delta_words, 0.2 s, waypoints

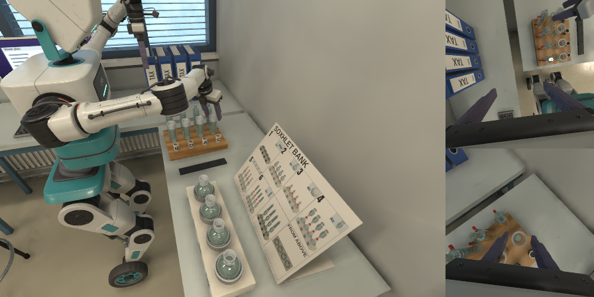R -37 533 906, 18 93 31, 87 0 -50, 61. L -368 320 1041, 0 100 0, 32 0 -95, 128. Base. Camera 672, 1 63 77, 100 -2 0

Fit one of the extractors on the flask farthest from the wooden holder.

R down 8 tipaway 0 L right 0 B500500500
